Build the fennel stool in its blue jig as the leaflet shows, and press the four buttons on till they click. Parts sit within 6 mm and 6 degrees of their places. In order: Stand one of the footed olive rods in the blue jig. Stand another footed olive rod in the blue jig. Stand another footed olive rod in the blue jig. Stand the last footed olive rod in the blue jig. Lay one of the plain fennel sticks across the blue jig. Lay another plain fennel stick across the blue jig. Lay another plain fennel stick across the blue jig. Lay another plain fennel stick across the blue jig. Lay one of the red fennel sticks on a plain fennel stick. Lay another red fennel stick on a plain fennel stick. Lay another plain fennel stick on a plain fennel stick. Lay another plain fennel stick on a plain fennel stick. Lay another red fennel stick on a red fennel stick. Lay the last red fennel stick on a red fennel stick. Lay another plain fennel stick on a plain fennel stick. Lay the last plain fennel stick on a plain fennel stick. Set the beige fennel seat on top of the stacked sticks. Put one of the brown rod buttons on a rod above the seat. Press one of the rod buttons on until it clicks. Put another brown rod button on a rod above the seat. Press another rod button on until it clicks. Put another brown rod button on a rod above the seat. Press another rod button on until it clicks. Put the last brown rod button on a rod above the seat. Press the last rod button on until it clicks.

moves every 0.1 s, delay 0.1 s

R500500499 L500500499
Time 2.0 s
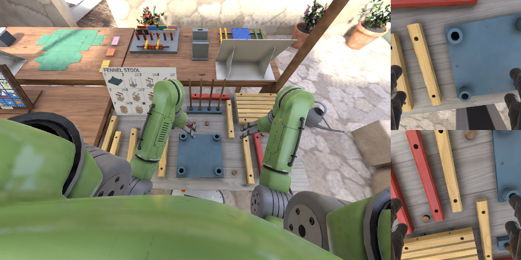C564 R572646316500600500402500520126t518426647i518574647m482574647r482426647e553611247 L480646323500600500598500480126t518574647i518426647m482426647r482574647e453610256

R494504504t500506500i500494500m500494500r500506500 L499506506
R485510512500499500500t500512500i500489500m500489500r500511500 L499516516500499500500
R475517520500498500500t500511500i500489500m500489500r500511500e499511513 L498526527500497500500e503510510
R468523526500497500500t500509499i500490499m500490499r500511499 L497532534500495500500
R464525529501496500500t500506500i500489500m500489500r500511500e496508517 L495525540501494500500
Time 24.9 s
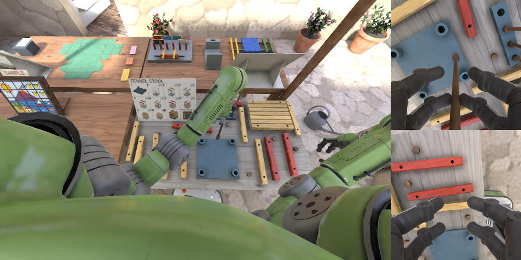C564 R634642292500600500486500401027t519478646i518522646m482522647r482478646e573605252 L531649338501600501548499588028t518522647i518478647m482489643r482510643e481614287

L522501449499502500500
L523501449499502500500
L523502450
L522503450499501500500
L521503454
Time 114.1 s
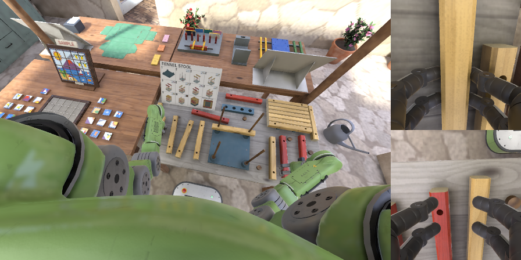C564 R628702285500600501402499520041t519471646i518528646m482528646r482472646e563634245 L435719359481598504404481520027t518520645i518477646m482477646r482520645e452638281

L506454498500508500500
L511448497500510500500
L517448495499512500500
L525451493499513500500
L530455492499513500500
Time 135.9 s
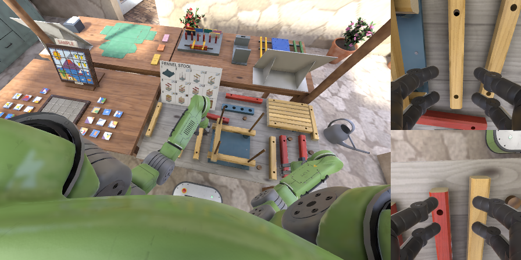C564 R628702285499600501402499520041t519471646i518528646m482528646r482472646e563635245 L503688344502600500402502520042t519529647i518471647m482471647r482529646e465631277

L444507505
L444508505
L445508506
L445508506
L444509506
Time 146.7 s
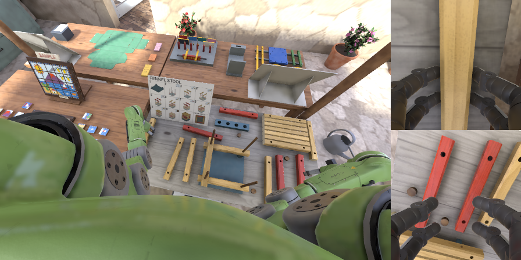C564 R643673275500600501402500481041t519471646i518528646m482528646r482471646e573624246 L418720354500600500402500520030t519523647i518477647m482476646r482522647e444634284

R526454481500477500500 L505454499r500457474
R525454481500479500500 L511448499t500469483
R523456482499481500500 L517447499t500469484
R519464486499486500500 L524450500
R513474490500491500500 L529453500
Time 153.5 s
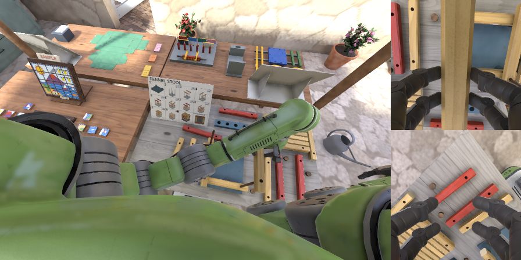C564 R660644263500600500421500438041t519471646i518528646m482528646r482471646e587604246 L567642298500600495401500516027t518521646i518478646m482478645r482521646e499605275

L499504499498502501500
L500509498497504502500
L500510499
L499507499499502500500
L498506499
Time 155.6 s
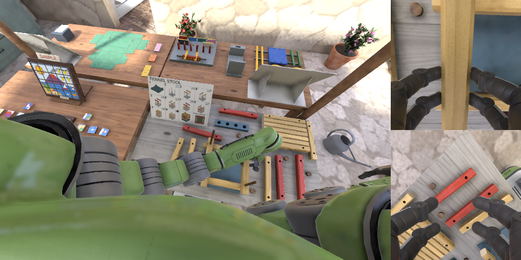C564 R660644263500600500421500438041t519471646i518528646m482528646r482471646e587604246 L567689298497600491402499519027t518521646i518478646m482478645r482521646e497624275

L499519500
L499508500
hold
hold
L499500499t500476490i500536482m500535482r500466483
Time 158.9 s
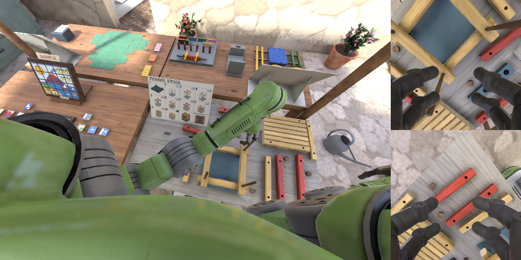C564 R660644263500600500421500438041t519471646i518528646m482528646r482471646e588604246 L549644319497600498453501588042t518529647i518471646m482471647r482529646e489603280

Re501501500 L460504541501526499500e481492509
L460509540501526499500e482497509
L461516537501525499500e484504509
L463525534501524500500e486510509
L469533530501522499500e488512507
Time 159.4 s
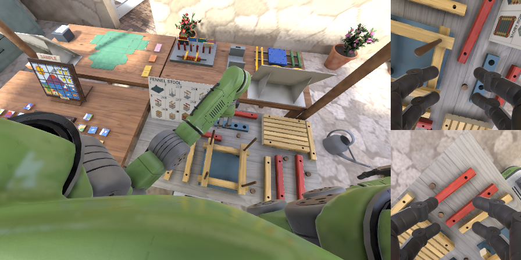C564 R660644263500600500421500438041t519471646i518528646m482528646r482471646e588605246 L530650341498600499499501600042t518529647i518471646m482471647r482529646e480602285

L474542524501520499500
L479549518500518499500
L484552513501515499500
L488555509501509499500
L491555506
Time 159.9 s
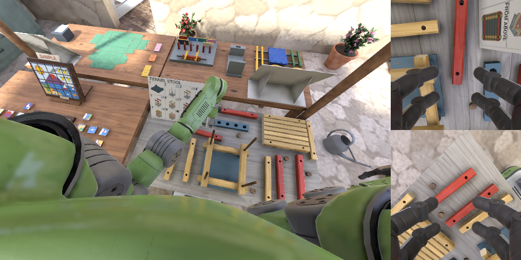C564 R660644263500600500421500438041t519471646i518528646m482528646r482471646e588604246 L519671351499600499530501596042t518529647i518471646m482471647r482529646e475609288

L494556504
L496554502
L498545501
L499532500
L499517499
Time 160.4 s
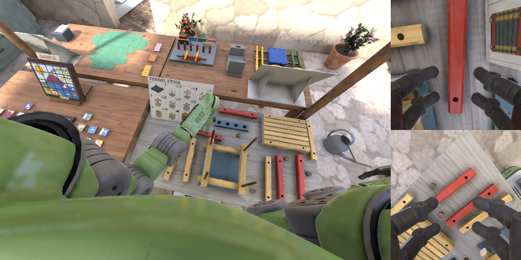C564 R660644263500600500421500438041t519471646i518528646m482528646r482471646e588604246 L516698354499600499533501595042t518529647i518471646m482471647r482529646e475619291

hold
hold
L500499498
hold
hold
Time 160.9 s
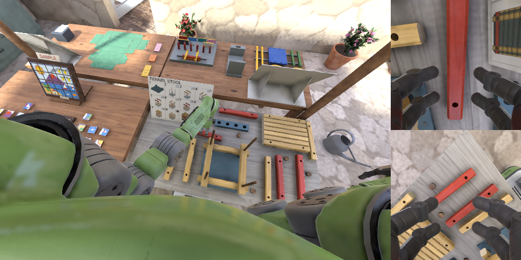C564 R660644263500600500421500438041t519471646i518528646m482528646r482471646e588604246 L516703354500600500532500595042t518529647i518471646m482471647r482529646e475621291

hold
L500500500
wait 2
L499499499
hold
L499506499
L499518499
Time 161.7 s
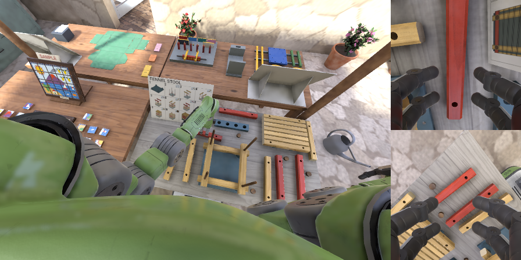C564 R660644263500600500421500438041t519471646i518528646m482528646r482471646e588604246 L517703354500600500532500595042t518529647i518471646m482471647r482529646e475621291

L499529498
L499537498501499500500
L499536499
L499527499
L499515500
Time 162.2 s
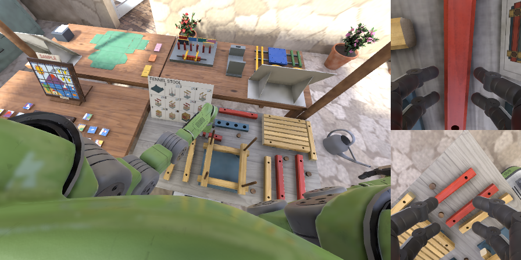C564 R660644263500600500421500438041t519471646i518528646m482528646r482471646e588604246 L517716353499600500531501595042t518529647i518471646m482471647r482529646e478623295

L499506499
hold
hold
hold
Lt500494500i500505500m500505500r500496500
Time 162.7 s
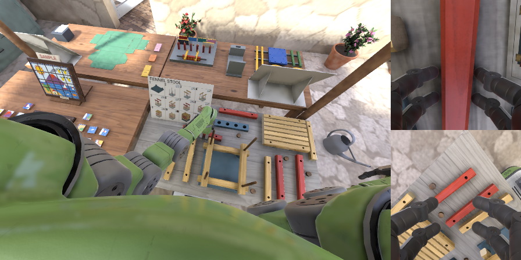C564 R660644263500600500421500438041t519471646i518528646m482528646r482471646e588604246 L517722353500600500531500595042t518529647i518471646m482471647r482529646e479624296

hold
Lt500494500m500505500r500496500
Lt500494500i500504500m500505500r500496500
Lt500499499i500505500m500501499r500496500
Lt500500499i500499500r500496500
Lt500492498i500508498m500509498r500493499
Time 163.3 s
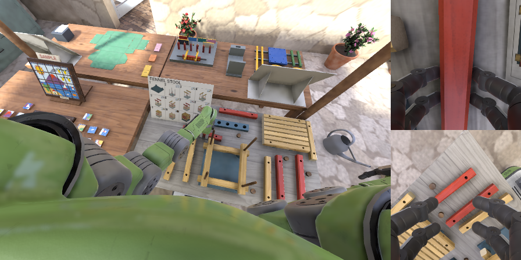C564 R660644263500600500421500438041t519471646i518528646m482528646r482471646e588604246 L517722353500600500531500595031t518524647i518476647m482475647r482523646e479624296

Lt500479493i500526490m500527490r500475491
Lt500468485i500542478m500542478r500461479
Lt500466482i500546473m500546473r500457474
hold
hold
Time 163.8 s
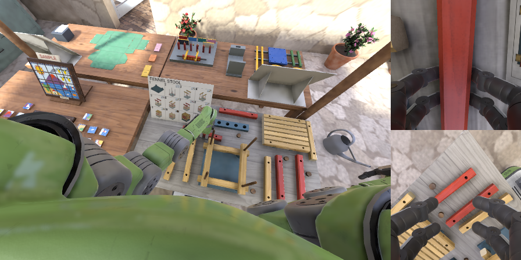C564 R660644263500600500421500438041t519471646i518528646m482528646r482471646e588604246 L517722353500600500531500595027t518520646i518477646m482477646r482521646e479624296

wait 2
L499495499
L499487499e499496498
L499475499
L499462499
L500453498500499500500
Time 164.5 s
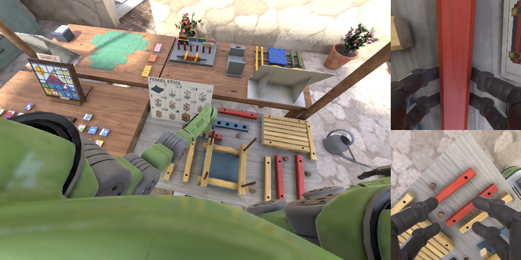C564 R660645263500600500421500438041t519471646i518528646m482528646r482471646e588605246 L517718353500600501531500595027t518520646i518477646m482477646r482521646e477624294

L502448498500498500500
L503446498499497500500
L504447497499497500500
L506447496499497501500
L508447494499497501500
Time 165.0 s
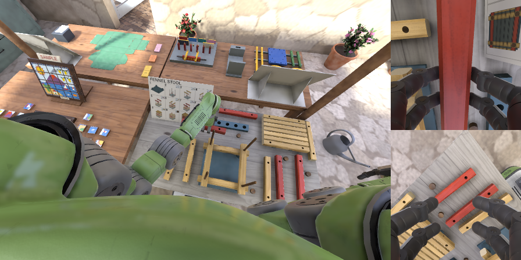C564 R660645263500600500421500438041t519471646i518528646m482528646r482471646e588605246 L518692353501600501528499596027t518520646i518477646m482477646r482520646e474619289

L511448493499497500500
L514450490499497500500
L520453487499497501500
L526457484499497501500
L531462481
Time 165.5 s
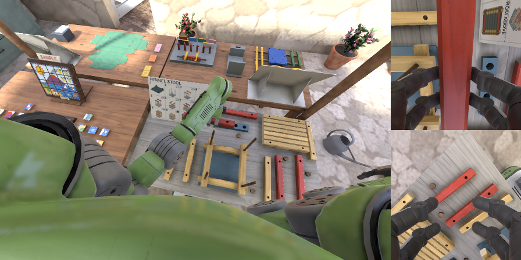C564 R660645263500600500421500438041t519471646i518528646m482528646r482471646e588605246 L525666348500600501522499597027t518520646i518477646m482477646r482520646e477610287

L534465478500499500500
L533468473
L530470469
L526474463
L523480459
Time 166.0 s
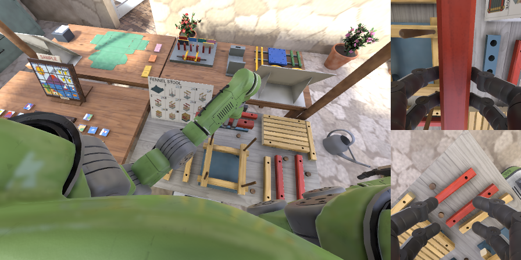C564 R660645263500600500421500438041t519471646i518528646m482528646r482471646e588605246 L542648336500600501520499598027t518520646i518477646m482477646r482520646e485602285

L519489461
L515497470
L510501482
L504501492
hold
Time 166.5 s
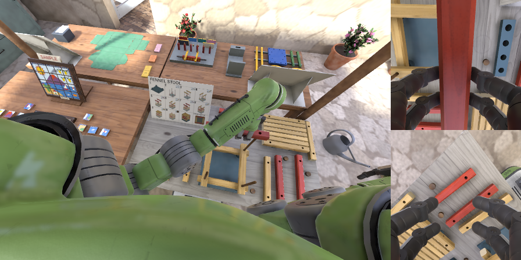C564 R660645263500600500421500438041t519471646i518528646m482528646r482471646e588605246 L552643320500600501520499598027t518520646i518477646m482477646r482520646e489600280

hold
hold
Lt500468483i500546472
hold
L498499498
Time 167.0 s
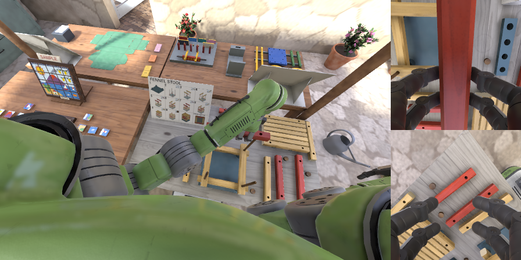C564 R660645263500600500421500438041t519471646i518528646m482528646r482471646e588605246 L552643319500600501520499598027t518520646i518477646m482477646r482520646e489601279

hold
hold
hold
L499506501499499500500
L500513503498499501500
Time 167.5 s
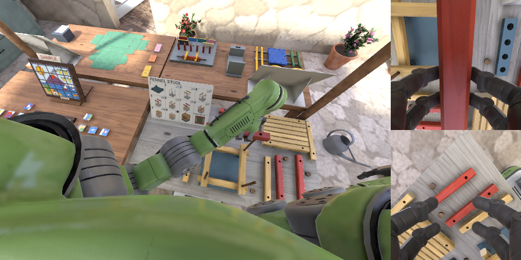C564 R660645263500600500421500438041t519471646i518528646m482528646r482471646e588605246 L552643319500600501520499598027t518520646i518477646m482477646r482521646e488601279

L500513503
L499509501
L498506499
L498505499
L499503499
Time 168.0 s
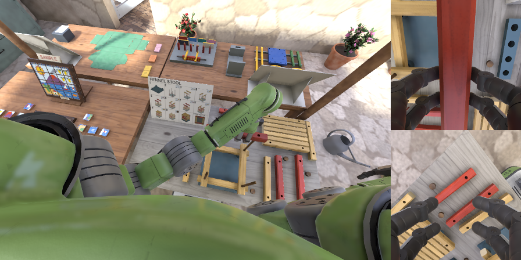C564 R660645263500600500421500438041t519471646i518528646m482528646r482471646e588605246 L552649320499600499520502598027t519520646i518477646m482477646r482521646e489603280

L499501499
hold
hold
L499513499
L498529499
L498543499
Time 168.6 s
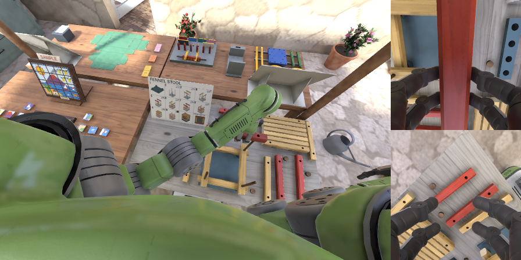C564 R660645263500600500421500438041t519471646i518528646m482528646r482471646e588605246 L553652320499600499520501598027t519520646i518477646m482477646r482521646e489605280

L499549499
L499553499
L499553499501500499500
L499550499
L499544499
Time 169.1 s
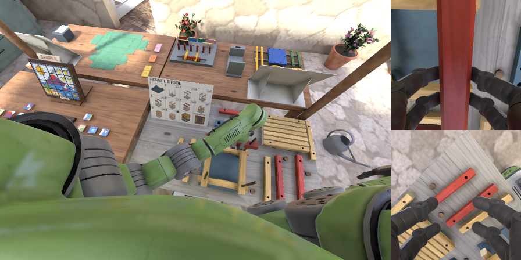C564 R660645263500600500421500438041t519471646i518528646m482528646r482471646e588605246 L552678320498600499520502598027t519520646i518477646m482477646r482521646e488617280

L498532499
L498521499
L499509500
hold
L499499499
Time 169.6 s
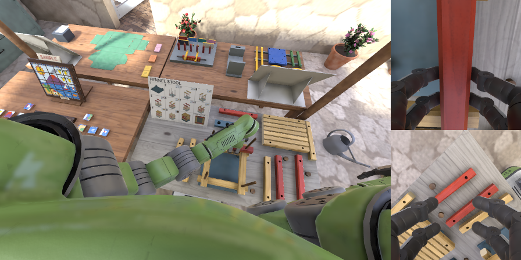C564 R660645263500600500421500438041t519471646i518528646m482528646r482471646e588605246 L552693320499600499520501598027t519520646i518477646m482477646r482520646e488622280

hold
R497501500 Lt500476490i500537481m500536483r500466483
R492511505500504500500e493506501 Lt500491497i500514496m500513496r500487496
R486523510500509500500e486513502 Lt500501500i500500501m500500501r500500501
R479534515500515500500 Lt500501500i500499500m500499500r500501500
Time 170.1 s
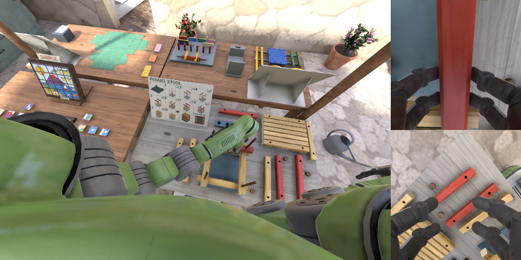C564 R659647264500600500420500440041t519471646i518528646m482528646r482471646e586606246 L552693320499600499520501598028t519521646i518477646m482477646r482521646e488622280

R475541518500519500500 L499498499t500501500i500499500m500499500r500501500
R473543519500523499500 L499492500t500501499i500498499m500499499r500501499
R473544519500525499500 L499482500t500505499i500496499m500496499r500505499
R473544518500526500500 L497467502t500506500i500495500m500495500r500506500
R473545517501526500500 L493455505500499500500i500497500m500496500
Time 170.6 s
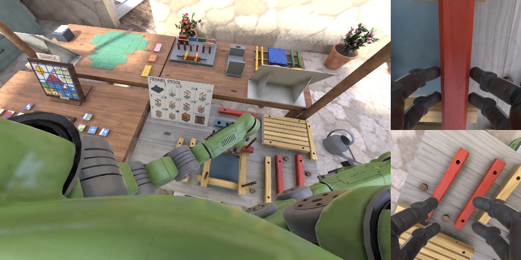C564 R647667273500600500404500472041t519471646i518528646m482528646r482471646e575620247 L553689320499600499520501598035t519524646i518473646m482474646r482524646e488621279

R473544517501525500500 L485452515500495500500i500499500m500499500
R472544516501522500500 L477457524500489501500r500501500
R473544516500518499500 L470465532499484501500
R474543515500513499500 L466471537499481501500
R480535511501507500500 L461477537500479501500
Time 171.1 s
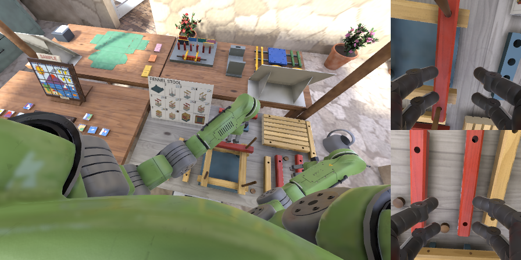C564 R633691282500600499401500513041t519471646i518528646m482528646r482471646e565632246 L544667330500600500506500600042t519529646i518471646m482471646r482529646e484615282

R486526506 L457480535500477500500
R493513502 L453483529500476500500
R497504500 L449484524500475501500
L446487518500475501500e479495501
L443489515500474501500e478496499
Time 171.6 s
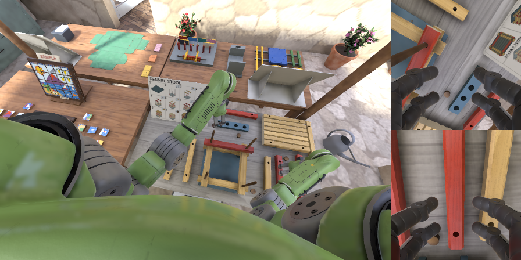C564 R627703286500600500402500519041t519471646i518528646m482528646r482471646e562635244 L522657346501600499466501594042t519529646i518471646m482471646r482529646e476612287

Re500502500 L442490512500475501500e478497495
L441492509500476501500e479499495
L441493507500477501500e480499494
L442493505500478501500e481498494
Re500499500 L441494503500480501500e482497493
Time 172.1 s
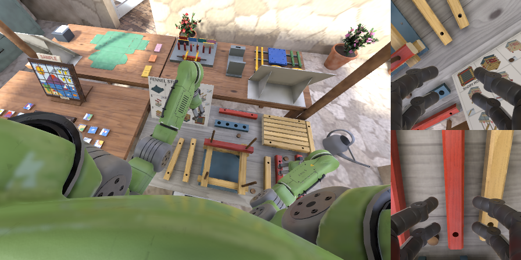C564 R627704286500600500402500519041t519471646i518528646m482528646r482471646e562636245 L493653353501600500429501570042t519529646i518471646m482471646r482529646e465612284

L441494503500484501500
L441494503500490501500
L441493503500495501500
L441493502
L441492501
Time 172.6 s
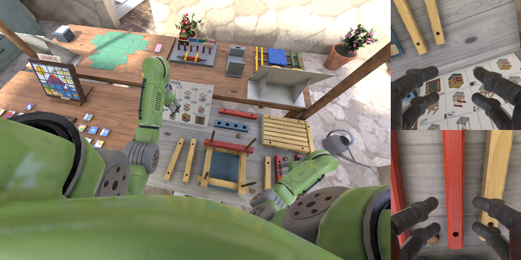C564 R628704286500600500402500519041t519471646i518528646m482528646r482471646e562636245 L463650355501600500414501551042t519529646i518471646m482471646r482529646e456611282

L443489498
L445486496e486494505
L455488495e488497506
L467491497
L483495498
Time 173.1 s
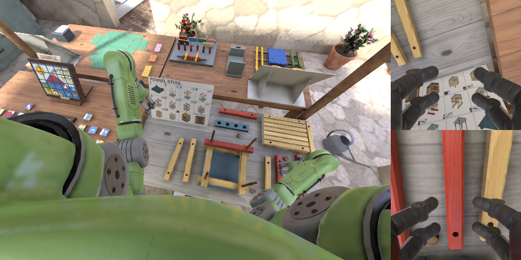C564 R628704286500600500402500519041t519471646i518528646m482528646r482471646e562636245 L435644355501600500414501551042t519529646i518471646m482471646r482529646e449607283

hold
L499499498
hold
R500501499e500508500 L500499499
R500512499e501508501
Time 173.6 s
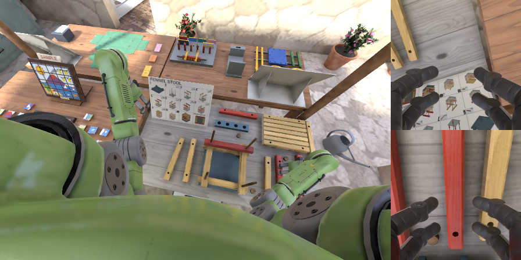C564 R628704286500600500402500519041t519471646i518528646m482528646r482471646e562636245 L431643354500600500414500551042t519529646i518471646m482471646r482529646e448605283

R501524499500501500500
R502534500
R501539500
R500533499
R500522499
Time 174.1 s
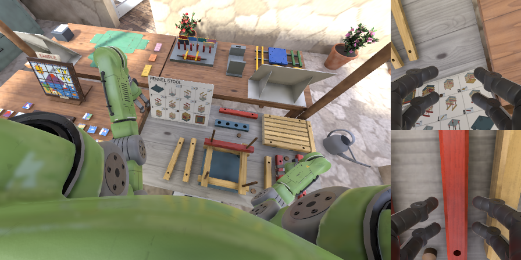C564 R628716286499600500402500520041t519471646i518528646m482528646r482471646e564638246 L431641354500600500414500551042t519529646i518471646m482471646r482529646e448604283

R500511499
hold
hold
hold
Rt500502500i500498500m500498500r500502500 L497501513
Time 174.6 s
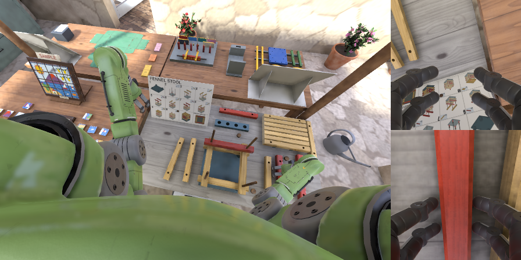C564 R628722286500600500402500520041t519471646i518528646m482528646r482471646e565639246 L431641354500600500414500551042t519529646i518471646m482471646r482529646e448604283

Rt500504500i500496500m500496500r500505500 L494502527
Rt500504500m500496500 L493503531
Rt500504500i500496500m500496500r500504500 L494503526e495496524
Rt500504500i500496500m500496500r500504500 L496501515e498496514
R499498498t500504500m500496500r500505500e500500500 L498499504501500501500e499497504
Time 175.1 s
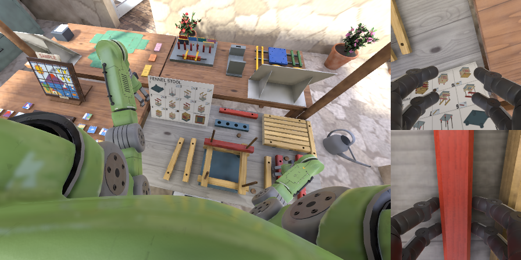C564 R628722286500600500402500520033t519476646i518525646m482525646r482476646e565639246 L429643365500600499414501551042t519529646i518471646m482471646r482529646e445603294

R499491498t500506499i500492498m500491498r500509498e497503499
R500480498t500518493i500473489m500473489r500526489e496501498
R499465501t500529485i500458477m500459477r500541477e495496498 Le500502501
R498453503t500532483i500456474m500456474r500544473
R495448506t500531484
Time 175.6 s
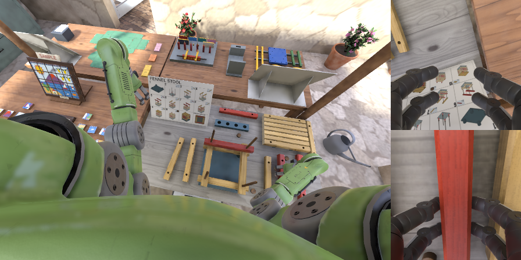C564 R628714286500600500402500520027t519479646i518522646m482522646r482479646e563639245 L428643367499600500414500551042t519529646i518471646m482471646r482529646e445603295

R492446508500499500500r500542475
R488446512500495500500
R485448516499490501500t499530484
R482451521499486501500
R479455525500484501500
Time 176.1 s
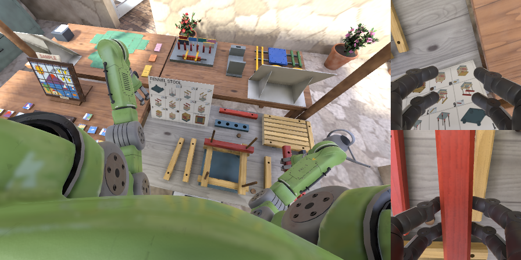C564 R623687291501600500401501513027t519479646i518522646m482522646r482479645e561635245 L428643367499600500414500551042t519529646i518471646m482471646r482529646e445604295

R475460528500483501500
R472463532499482501500
R469468535499481501500
R468472537500480501500
R466477537500480501500
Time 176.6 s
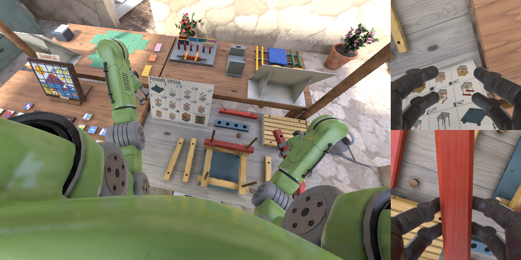C564 R610667307501600500402501482027t518479646i518522646m482522646r482479645e562627250 L428643367499600500414500551042t519529646i518471646m482471646r482529646e445604295

R464479537500479501500
R462480536500478501500
R461480534501478501500
R459482531501478500500
R456482529501479500500
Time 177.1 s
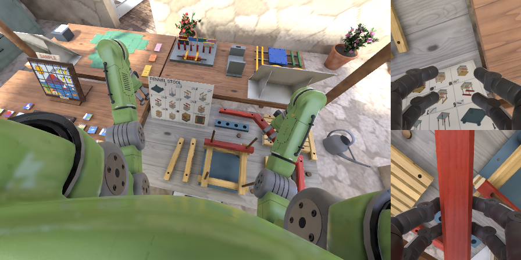C564 R591656326501600499416500446027t518479646i518522646m482522646r482479645e561618259 L428643367499600500414500551042t519529646i518471646m482471646r482529646e445604295

R454483526500479501500
R452484522500479501500
R450485518501480501500
R449486515501481501500
R448488510500481501500
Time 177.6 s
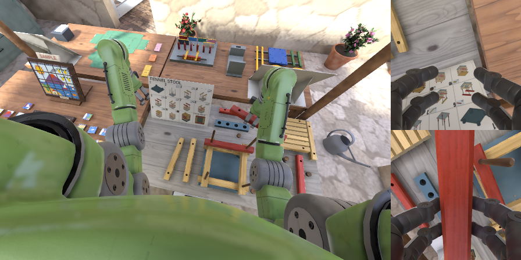C564 R566648339501600500442500418027t518479646i518522646m482522646r482479645e555611267 L428643367499600500414500551042t519529646i518471646m482471646r482529646e445604295

R447490507500482500500
R446491504501484500500
R446491502501485501500
R446492501500487501500
R446493500500490501500
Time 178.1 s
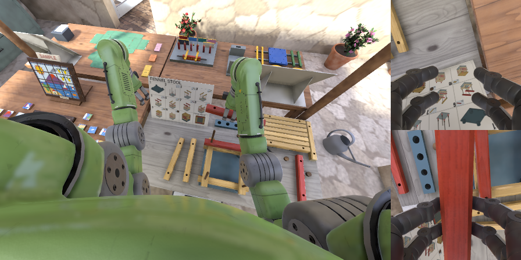C564 R538643344501600500470501404027t518479646i518522646m482522646r482479645e547607271 L428643367499600500414500551042t519529646i518471646m482471646r482529646e445604295

R445494499500494501500
R445495496
R446498492
R447500489
R448501487
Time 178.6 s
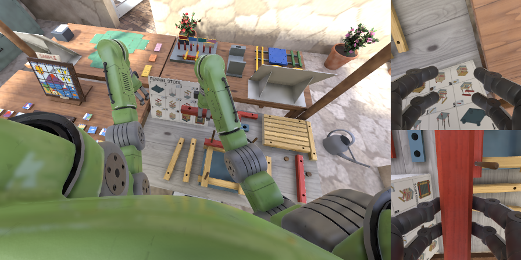C564 R509641343501600500480500402027t518479646i518522646m482522646r482479645e535605275 L428643367499600500414500551042t519529646i518471646m482471646r482529646e446604295

R450501487
R459501489
R470501492
R485500495
hold
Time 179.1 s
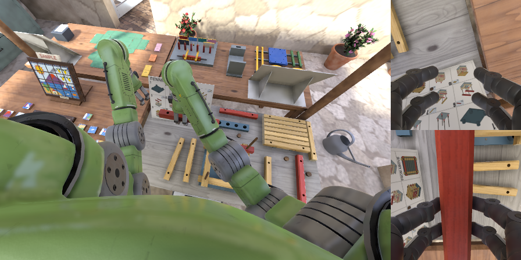C564 R486642338501600500480500402027t518479646i518522646m482522646r482479645e525606277 L429643367500600500414500551042t519529646i518471646m482471646r482529646e446604295

hold
hold
hold
hold
R501499499 L501499498
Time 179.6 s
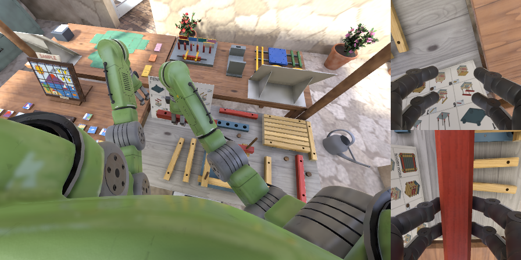C564 R484642337501600500480500402027t518479646i518522646m482522646r482479645e524606277 L428643367500600500414500551042t519529646i518471646m482471646r482529646e446604295

L502499498
R502499499
L502499499
Rt501530485i499456474m499456475r499542477
hold
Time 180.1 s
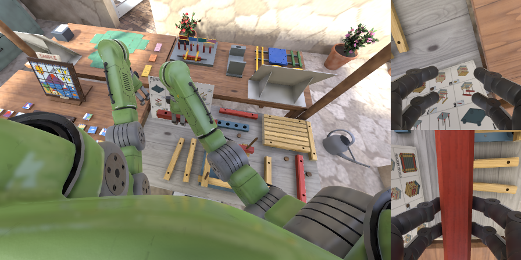C564 R484642337501600500480500402027t518479646i518522646m482522646r482479645e524606277 L429643366500600500414500551042t519529646i518471646m482471646r482529646e446604294

Rm499457474r499542476 B498498500
B493492500
B486484500
B478475500
B471467500
